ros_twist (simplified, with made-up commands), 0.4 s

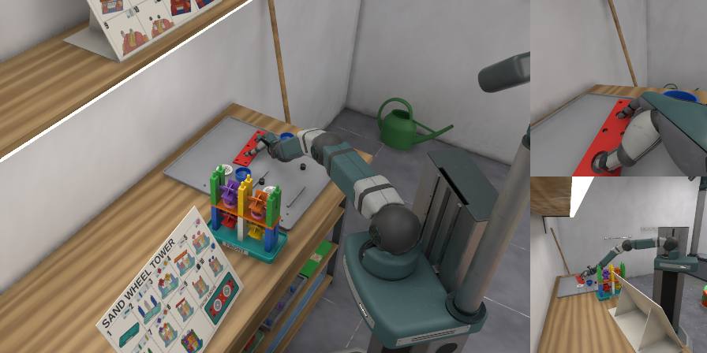R 214 -807 18, 61 -46 -64, -60 -80 1, 51, tips 17 1 124, 15 90 125, 6 44 74. Base. Camera 594 813 1332, -19 -73 -66, -97 23 3

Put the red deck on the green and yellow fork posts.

twist: {linear: {x: -0.001, y: -0.001, z: 0.000}, angular: {x: 0.00, y: 0.00, z: 0.00}}
gripper: {position: 0.030}
thumb: {thumb_x: -0.001, thumb_y: 0.013, thumb_z: -0.001}
index: {index_x: 0.000, index_y: -0.014, index_z: 0.000}
middle: {middle_x: 0.000, middle_y: 0.000, middle_z: 0.000}
cmd_vel: {linear: {x: 0.000, y: 0.000}, angular: {z: 0.000}}
